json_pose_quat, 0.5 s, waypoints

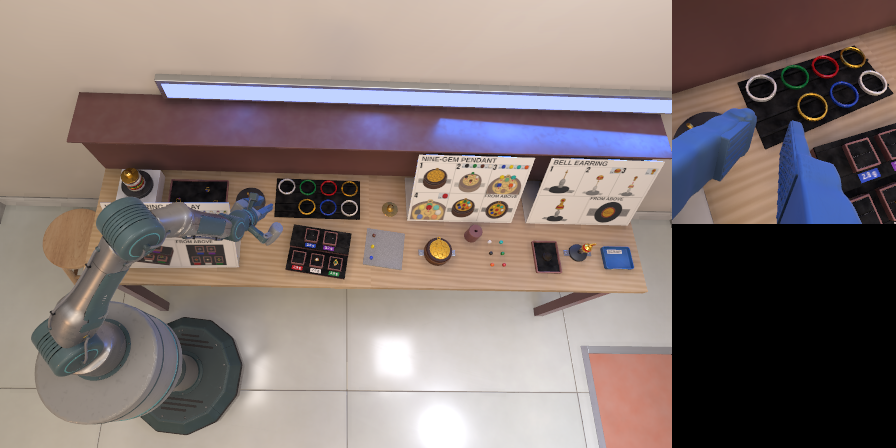R 561 -393 216, 62 -28 -73, -52 -84 -11, 24. Base. Camera -13 -637 1630, 36 0 -93, 11 -99 4
{"arm": {"position": [0.561, -0.393, 0.216], "rotation": [0.048, 0.889, -0.276, 0.362], "gripper": 0.024}, "base": [0.000, 0.000, 0.000]}

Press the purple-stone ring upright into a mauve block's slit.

{"arm": {"position": [0.619, -0.232, 0.237], "rotation": [0.061, 0.944, -0.238, 0.219]}}
